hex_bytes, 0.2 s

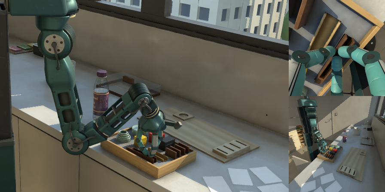R 70 733 1406, 0 100 0, -70 0 -71, 7, tips 0 -12 153, 10 6 152, -10 6 152. Base. Camera 1663, 2 35 94, 100 -7 0

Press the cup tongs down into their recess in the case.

7EB803808800800800F00800800800800800800800800800800800800
